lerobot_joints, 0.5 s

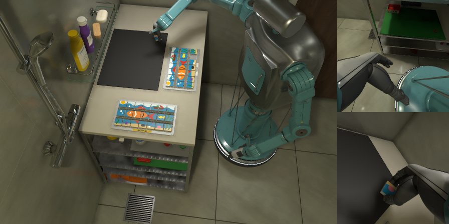R joints 102 63 -112 88 59 -88 122, 502 -521 864, 0 0 -100, -2 -100 0, 36, tips 15 20 124, 21 71 125, 4 72 125. L joints -8 18 -16 67 52 -36 1, 213 190 472, -42 -52 -75, -87 -3 50, 96, tips 15 12 123, 21 -106 124, 4 -106 125. Torso joints 263. Base. Camera 882 861 2219, -17 -52 -84, -95 31 0
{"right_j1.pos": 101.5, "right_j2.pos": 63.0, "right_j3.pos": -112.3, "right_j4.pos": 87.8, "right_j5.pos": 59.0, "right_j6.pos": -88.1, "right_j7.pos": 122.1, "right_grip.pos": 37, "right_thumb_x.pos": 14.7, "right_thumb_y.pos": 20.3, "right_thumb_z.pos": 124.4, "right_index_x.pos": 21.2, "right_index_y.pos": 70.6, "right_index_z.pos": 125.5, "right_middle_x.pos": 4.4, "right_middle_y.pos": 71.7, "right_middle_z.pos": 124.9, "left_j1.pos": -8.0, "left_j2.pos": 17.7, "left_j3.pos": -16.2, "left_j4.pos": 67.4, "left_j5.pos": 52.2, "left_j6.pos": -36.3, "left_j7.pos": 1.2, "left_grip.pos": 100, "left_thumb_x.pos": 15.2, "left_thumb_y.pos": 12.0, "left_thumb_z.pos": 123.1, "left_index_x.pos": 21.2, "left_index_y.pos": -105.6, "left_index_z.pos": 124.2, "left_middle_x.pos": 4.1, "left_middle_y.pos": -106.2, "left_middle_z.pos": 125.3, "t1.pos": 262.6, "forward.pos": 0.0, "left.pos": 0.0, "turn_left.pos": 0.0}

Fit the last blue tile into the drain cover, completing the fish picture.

{"right_j1.pos": 105.4, "right_j2.pos": 72.2, "right_j3.pos": -116.4, "right_j4.pos": 102.9, "right_j5.pos": 49.7, "right_j6.pos": -79.2, "right_j7.pos": 110.0, "right_grip.pos": 22, "right_thumb_x.pos": 15.8, "right_thumb_y.pos": 30.0, "right_thumb_z.pos": 122.5, "right_index_x.pos": 20.8, "right_index_y.pos": 62.9, "right_index_z.pos": 124.0, "right_middle_x.pos": 4.5, "right_middle_y.pos": 69.2, "right_middle_z.pos": 124.2, "left_j1.pos": -8.2, "left_j2.pos": 17.8, "left_j3.pos": -16.1, "left_j4.pos": 67.9, "left_j5.pos": 52.0, "left_j6.pos": -36.4, "left_j7.pos": 1.5, "left_grip.pos": 100, "left_thumb_x.pos": 15.1, "left_thumb_y.pos": 12.0, "left_thumb_z.pos": 123.1, "left_index_x.pos": 21.2, "left_index_y.pos": -105.6, "left_index_z.pos": 124.2, "left_middle_x.pos": 4.1, "left_middle_y.pos": -106.2, "left_middle_z.pos": 125.3, "t1.pos": 261.6, "forward.pos": 0.1, "left.pos": 0.0, "turn_left.pos": 0.0}
